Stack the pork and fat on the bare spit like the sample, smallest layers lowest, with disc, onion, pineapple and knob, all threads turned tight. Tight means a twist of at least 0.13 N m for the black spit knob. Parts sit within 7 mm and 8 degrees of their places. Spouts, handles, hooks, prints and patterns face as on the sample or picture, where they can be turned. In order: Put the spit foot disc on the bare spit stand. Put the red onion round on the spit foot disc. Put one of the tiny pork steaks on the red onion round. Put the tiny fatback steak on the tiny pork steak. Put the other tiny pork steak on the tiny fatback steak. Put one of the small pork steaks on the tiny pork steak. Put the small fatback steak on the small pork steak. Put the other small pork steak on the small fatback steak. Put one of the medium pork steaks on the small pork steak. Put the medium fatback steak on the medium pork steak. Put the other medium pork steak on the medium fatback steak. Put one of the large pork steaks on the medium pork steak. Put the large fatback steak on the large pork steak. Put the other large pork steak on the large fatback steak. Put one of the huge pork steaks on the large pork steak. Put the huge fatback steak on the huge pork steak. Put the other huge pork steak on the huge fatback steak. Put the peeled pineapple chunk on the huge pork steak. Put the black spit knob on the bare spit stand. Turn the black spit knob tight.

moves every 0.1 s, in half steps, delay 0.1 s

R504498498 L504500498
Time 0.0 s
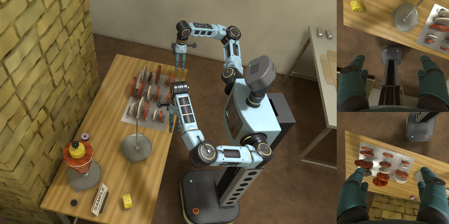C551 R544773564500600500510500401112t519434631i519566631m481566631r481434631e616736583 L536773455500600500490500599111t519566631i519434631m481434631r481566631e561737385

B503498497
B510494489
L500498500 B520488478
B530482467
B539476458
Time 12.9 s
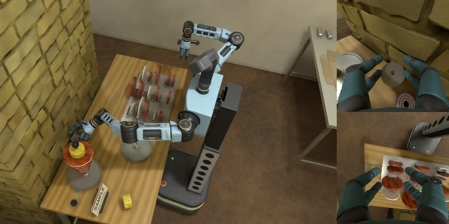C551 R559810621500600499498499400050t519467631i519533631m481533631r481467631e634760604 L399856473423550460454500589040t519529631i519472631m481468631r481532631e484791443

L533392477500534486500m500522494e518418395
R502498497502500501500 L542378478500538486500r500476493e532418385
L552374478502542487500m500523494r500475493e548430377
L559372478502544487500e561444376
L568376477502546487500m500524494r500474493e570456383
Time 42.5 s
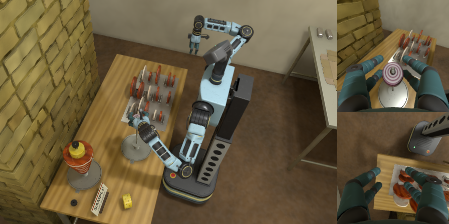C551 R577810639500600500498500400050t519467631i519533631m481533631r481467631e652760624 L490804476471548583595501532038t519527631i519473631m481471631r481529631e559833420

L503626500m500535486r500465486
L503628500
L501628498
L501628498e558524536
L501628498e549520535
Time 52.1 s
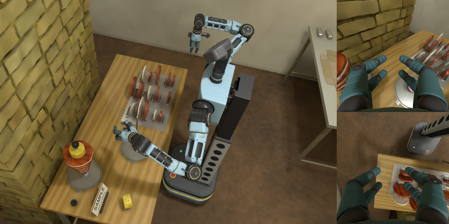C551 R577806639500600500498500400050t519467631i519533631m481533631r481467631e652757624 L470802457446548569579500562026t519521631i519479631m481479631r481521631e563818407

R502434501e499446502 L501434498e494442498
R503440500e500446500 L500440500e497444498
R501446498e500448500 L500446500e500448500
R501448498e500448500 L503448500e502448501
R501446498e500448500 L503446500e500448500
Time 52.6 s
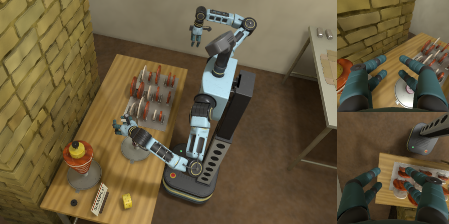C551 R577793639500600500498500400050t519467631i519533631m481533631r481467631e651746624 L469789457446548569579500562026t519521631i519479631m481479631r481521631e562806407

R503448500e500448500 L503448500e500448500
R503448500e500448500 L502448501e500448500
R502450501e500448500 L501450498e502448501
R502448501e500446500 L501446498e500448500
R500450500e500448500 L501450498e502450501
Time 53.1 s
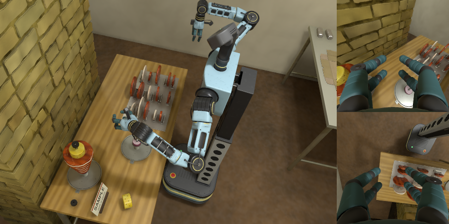C551 R577782639500600500498500400050t519467631i519533631m481533631r481467631e652734624 L469778457446548569579500562026t519521631i519479631m481479631r481521631e562794407

R501458498e501448498 L502458501e505452503
R501474498e501462498 L502474501e506468502
hold
hold
hold
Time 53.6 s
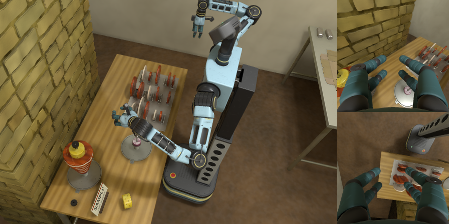C551 R577775639500600500498500400050t519467631i519533631m481533631r481467631e651725624 L470771457446548569579500562026t519521631i519479631m481479631r481521631e563786407

L501498498 B500500502
B500500511
B500500527
B500500545
B501500558
B501500565
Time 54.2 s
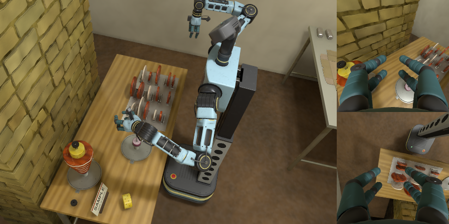C551 R568775637500600500506500400050t519467631i519533631m481533631r481467631e644725626 L474771447441548565574500567026t519521631i519479631m481479631r481521631e570786405

B500500566
B500500560
B500500547
B500500531
hold
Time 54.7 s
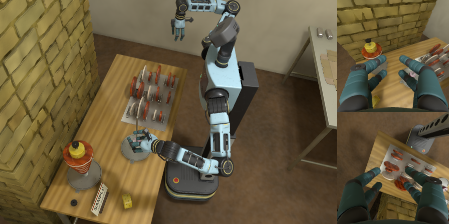C551 R542775626500600500527500404050t519467631i519533631m481533631r481467631e618725632 L491771420428548550558500582026t519521631i519479631m481479631r481521631e595786400

hold
hold
hold
hold
R500500497t500501500i500499500m500499500r500501500
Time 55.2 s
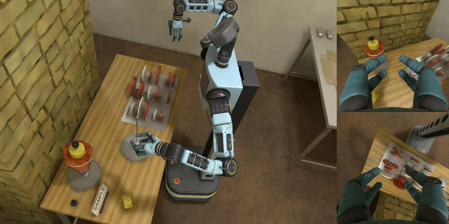C551 R540775625500600500529500404050t519467631i519533631m481533631r481467631e616725632 L494771418427548549556500583026t519521631i519479631m481479631r481521631e598786399

R493506485500504500500t500512500i500488500m500488500r500512500
R484514474502510501500
R472522456503516502500t500512500i500488500m500488500r500512500
R464530443503522502500t500505499i500493498m500493498r500506499
R456538427502530504500t500515495i500477491m500477491r500522492
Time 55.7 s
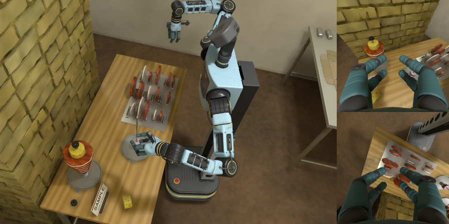C551 R537778620499600501523501403025t519480631i519521631m481521631r481479631e613725634 L494771418427548549556500583026t519521631i519479631m481479631r481521631e598786399

R453544418504536505500t500505499i500493498m500493498r500506498
R452552409503540507500t500512496i500483493m500482493r500517493
R452558402504544508500t500494503i500509504m500509504r500492504
R454566396503550510500
R458570394505554511500m500511504
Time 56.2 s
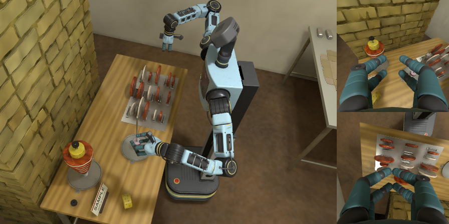C551 R525790599497600506491506401011t519485630i519512629m481512629r481487629e587738642 L494771418427548549556500583026t519521631i519479631m481479631r481521631e598786399

R464576391504560512500
R471578389502564514500t500499500e373660451
R479580387503568517500e389622439
R488582386503570517500e401584435
R497586390504570518500e410560434
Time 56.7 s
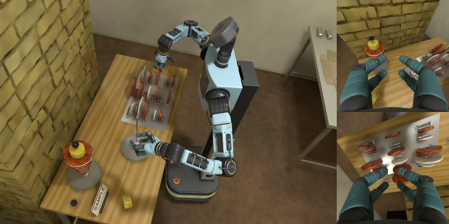C551 R519806578492599511450506413019t519482631i519517631m481517631r481483631e565766636 L493771418427548549556500583026t519521631i519479631m481479631r481521631e598786399

R505590393502570518500e416544431
R510592397501572520500e423538428
R514594400499572522500e429536420
R518596402499568522500e444548413
R521598407499566522500e463562407
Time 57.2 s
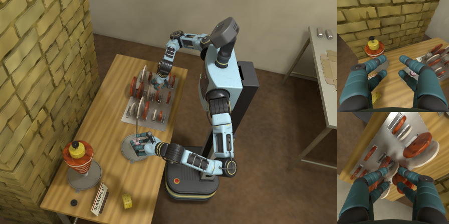C551 R519827553486597520411496456019t519482631i519518631m481517631r481483631e544780616 L494771418427548549556500583026t519521631i519479631m481479631r481521631e598786399

R525598410498562520500
R526594415496558519500
R526588422496550519500
R523582433496544517500
R519570445497536515500
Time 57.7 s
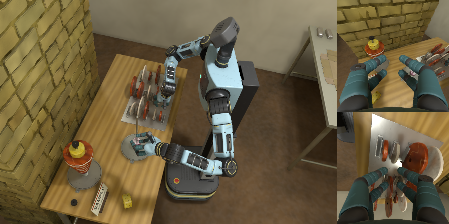C551 R523845536482595526402484492019t519482631i519518631m481517631r481483631e542792599 L494771417427548549556500583026t519521631i519479631m481479631r481521631e598786399

R516556460496528512500
R511534478497516508500
hold
hold
hold
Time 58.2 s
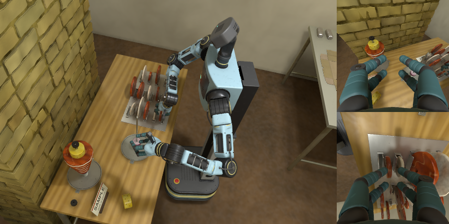C551 R526854529480594527403477508019t519482631i519518631m481517631r481483631e544799590 L494771417427548549556500583026t519521631i519479631m481479631r481521631e598786399

hold
R502500501
hold
R502502501
R502508504
R503518507500502500500
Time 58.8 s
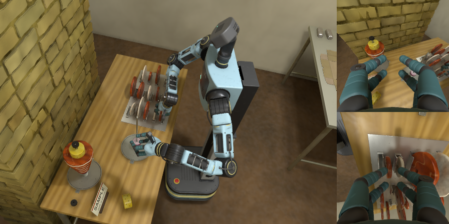C551 R526855529480594527403477508019t519482631i519518631m481517631r481483631e545799590 L494771417427548549556500583026t519521631i519479631m481479631r481521631e598786399

R503530510
R504540512498502499500
R504544515
R505540513
R505530511500500500500
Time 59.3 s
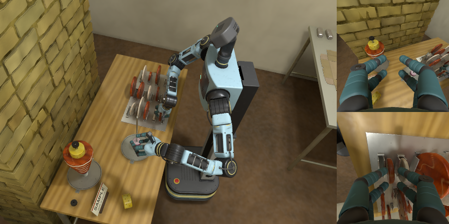C551 R526862530481594527403478509019t519482631i519518631m481517631r481483631e546800591 L494771417427548549556500583026t519521631i519479631m481479631r481521631e598786399

R503518507e497498500
hold
hold
hold
Rt500505500i500496500m500496500r500505500
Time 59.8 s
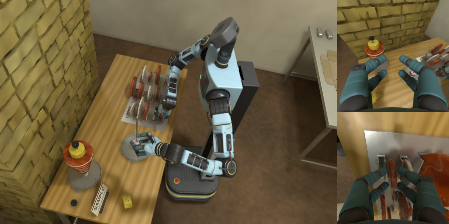C551 R526865531481594527403478509019t519482631i519518631m481517631r481483631e547800591 L494771417427548549556500583026t519521631i519479631m481479631r481521631e598786399

hold
Rt500505500i500496500m500495500r500505500
Rt500505500i500496500m500495500r500505500
Rt500502499i500497499m500497499r500503499
Rt500505498i500492497m500493497r500508497
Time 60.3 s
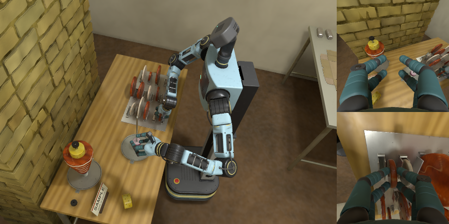C551 R526865531481594527403478509011t519488632i519515631m481514632r481487632e547800591 L494771417427548549556500583026t519521631i519479631m481479631r481521631e598786399

Rt500507496i500487494m500488494r500513494
Rt500508496m500487494
R502496501m500489495
R502490501i500489496
R502478501500502497500
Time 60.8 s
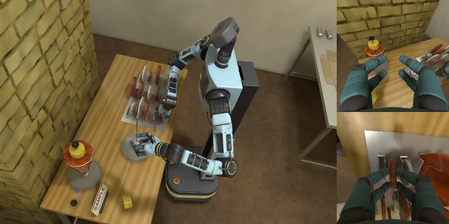C551 R526865531481594527403478509008t519488630i519512630m481512630r481488631e547800591 L494771417427548549556500583026t519521631i519479631m481479631r481521631e598786399

R500464503498504489500
R499450502497506480500
R498436503495506472500
R496434502496506470500e479480502
R499438502497506473500e472474502
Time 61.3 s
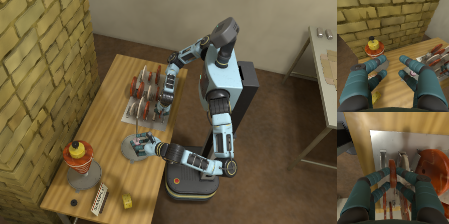C551 R526854531496597525401492513008t519488630i519513630m481512630r481488631e544798592 L494771417427548549556500583026t519521631i519479631m481479631r481521631e598786399

R499454502497506480500e473474500
Re482482502
hold
hold
hold
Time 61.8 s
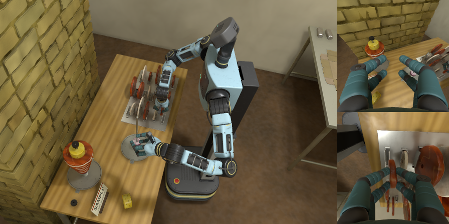C551 R526849531505597524401501516008t519488630i519513630m481512630r481488631e541794593 L494771417427548549556500583026t519521631i519479631m481479631r481521631e598786400

hold
hold
hold
R502500504
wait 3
R500484500495496507500e490486507
R498466496491492513500r500513494e481474516
R495444489485486521500e480468525
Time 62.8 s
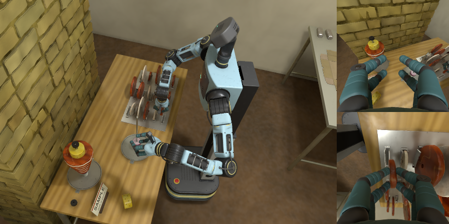C551 R526848532504597524401500515008t519488630i519513630m481512630r481488631e541794593 L494771417427548549556500583026t519521631i519479631m481479631r481521631e598786399

R494430484480482525500e484470526
R491416479478480528500e487472522
R489408475477478533500e487472518
R485402470477478535500e483470510
R484398464477478535500e479470505
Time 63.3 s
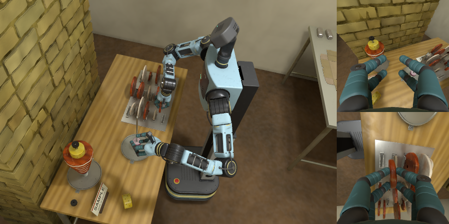C551 R523833527483598509402483504008t519488630i519513630m481513630r481488631e537787599 L494771418427548549556500583026t519521631i519479631m481479631r481521631e598786399

R479396461477478535500e477468498
R477398457479480537500e475470494
R476400454478480538500e475468487
R476406451479480539500
R474410450479480539500
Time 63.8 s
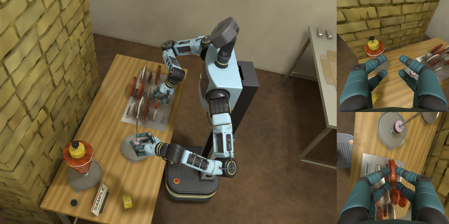C551 R518811518458590488410457494008t519488630i519513630m481513630r481488631e532781598 L494771417427548549556500583026t519521631i519479631m481479631r481521631e598786399

R471416448482480539500
R472424446482480539500
R470432445482482539500
R470440445484482540500
R469448446483484542500
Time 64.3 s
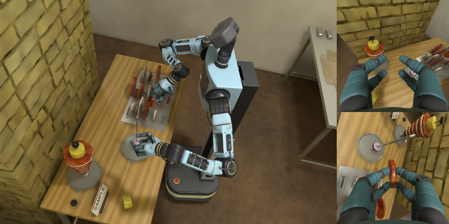C551 R510792504436569468430430489008t519488630i519513630m481513630r481488631e527774593 L494771417427548549556500583026t519521631i519479631m481479631r481521631e598786399

R471460448483484542500
R471470450483486542500
R475480453484486543500
R475490455484486543500
R476502458484486543500
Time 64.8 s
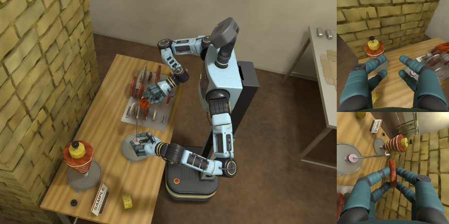C551 R504784493424546454453412492008t519488630i519513630m481513630r481488631e526774591 L494771417427548549556500583026t519521631i519479631m481479631r481521631e598786399

R476510461484486543500
R481518465485488546500
R483524468485490546500
R487530474486490544500
R488534479486490541500e516530492
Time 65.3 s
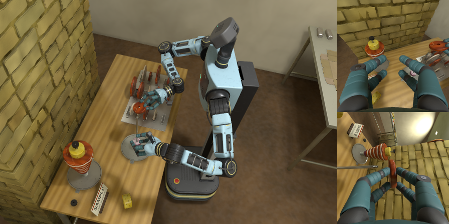C551 R498786483418510443487401500008t519488630i519513630m481513630r481488631e529780589 L494771417427548549556500583026t519521631i519479631m481479631r481521631e598786399

R492536484488492538500e513526489
R495534489490494532500e511522488
R499528494493496520500t500506498r500513494
R501520498
hold
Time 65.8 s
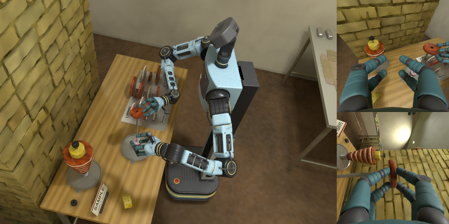C551 R496791480421488440510401508008t519488630i519513630m481513630r481488631e531784588 L494771417427548549556500583026t519521631i519479631m481479631r481521631e598786399

hold
hold
hold
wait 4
R505502503498500503500
R506506502497500505500
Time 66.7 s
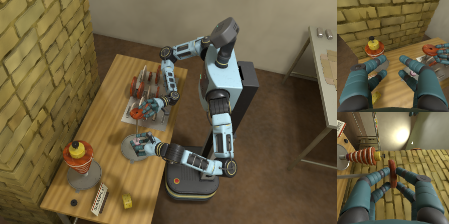C551 R496793479422487439511401508008t519488631i519512630m481513630r481488631e532785588 L494771417427548549556500583026t519521631i519479631m481479631r481521631e598786399

R506514502495500504500
R504522501
R503536502
R503550502e510516490
R503572502e513520485
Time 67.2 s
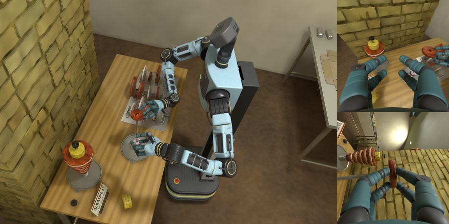C551 R496797479422484440512401510008t519488631i519512630m481513630r481488631e533787587 L494771417427548549556500583026t519521631i519479631m481479631r481521631e598786399

R503590502e516526477
R503612502e522536472
R502624504e528540464
R503630502e531542456
R503632502503500500500e536540449
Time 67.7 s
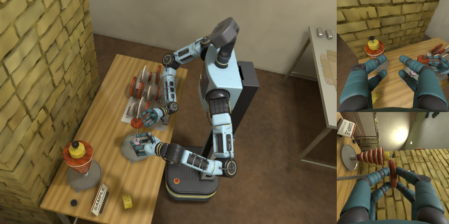C551 R496817479422483440513401511008t519488631i519512630m481513630r481488631e537794582 L494771417427548549556500583026t519521631i519479631m481479631r481521631e598786399

R503630502507500493500e536536449
R502626504512500486500e534530455
R502612504516500477500
R500594503520502472500
R502568501518500474500
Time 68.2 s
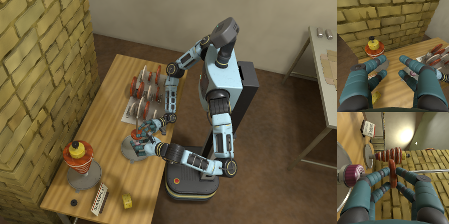C551 R496845479421491439507400505008t519488631i519512630m481513630r481488631e544801572 L494771417427548549556500583026t519521631i519479631m481479631r481521631e598786399

R502546501515500479500t500505498i500492497m500492497r500510496
Rt500502499i500497499m500497499r500503498
Rt500499500i500501500m500501500r500499500
R503500502t500497500i500503500m500503500r500497500
Rt500497500i500504500m500504500r500497500
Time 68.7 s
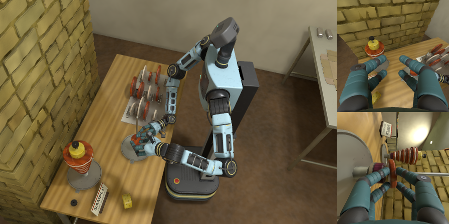C551 R496856479421508439494400496011t519486631i519514631m481514631r481486631e546802571 L494771417427548549556500583026t519521631i519479631m481479631r481521631e598786399

hold
Ri500501500m500501500
hold
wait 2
R507498507
R515498513
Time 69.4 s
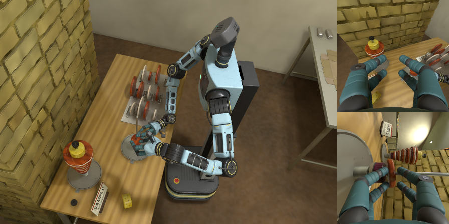C551 R496856479421508439494400496017t519484631i519517631m481517631r481484631e546802572 L494771417427548549556500583026t519521631i519479631m481479631r481521631e598786399

R530496524
R542494534502500501500
R547486541513500502500e496494551
R542478544528500505500t500499500r500499500e488486558
R535470544544498507500i500501500m500501500e480474559
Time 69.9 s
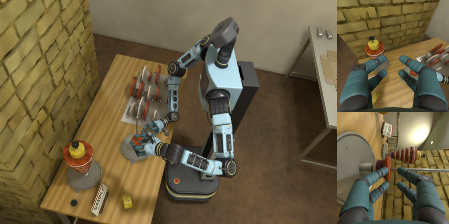C551 R502855484421509439494400494017t519484631i519517631m481517631r481483631e546802578 L494771417427548549556500583026t519521631i519479631m481479631r481521631e598786399

R528464544556496510500i500500501m500500501e476468559
R522460545568492511500e468456556
R518458547577488513500e461448548
R513458551582484512500e454436541
R512460552585480509500e451428531
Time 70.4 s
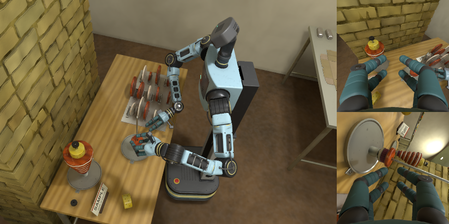C551 R508847495422531445502415448018t519482631i519517631m481517631r481482631e538792592 L494771417427548549556500583026t519521631i519479631m481479631r481521631e598786399

R511464554586474507500e449420523
R510470556587470505500i500501500e450416516
R510478559585464501500e453410511
R510484561583462500500e458410504
R509492563581458496500e461406499
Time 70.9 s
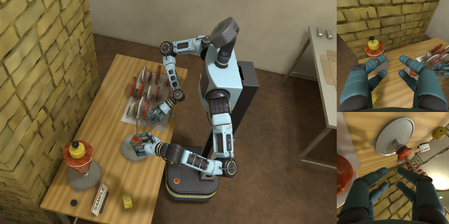C551 R511842506430556457519456412018t519482631i519517632m481517631r481482631e530778596 L494771417427548549556500583026t519521631i519479631m481479631r481521631e598786399

R511500564579454495500e466406493
R512508562577450491500e470408486
R512514562574448489500e480424491
R512522560569444485500e489444495
R511528557567442481500e494464501
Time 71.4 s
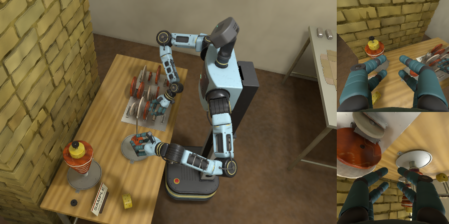C551 R513843519444579474550507414019t519482631i519518632m481517631r481482631e523759596 L494771417427548549556500583026t519521631i519479631m481479631r481521631e598786399

R511532554564440479500e497480500
R511534550558440477500e498490496
R510534544551442477500e500502497
R509534539545446475500e500508497
R510530531535454478500e503520500
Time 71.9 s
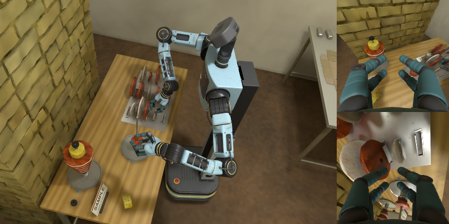C551 R516850531464593494583529453019t519482631i519518632m481517631r481482631e523755596 L494771418427548549556500583026t519521631i519479631m481479631r481521631e598786400

R507524525527464482500e499510494
R506514516515478489500e499506494
R503506507509488494500
hold
R502500501
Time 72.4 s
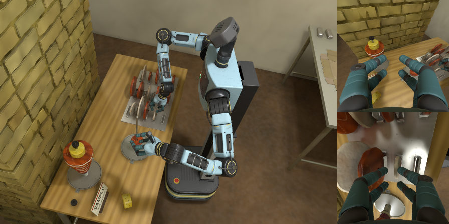C551 R517855536476597505595524480019t519482631i519518632m481517631r481482631e523757595 L494771418427548549556500583026t519521631i519479631m481479631r481521631e598786399

hold
hold
hold
R502504501
R502512501
R502526501497502500500
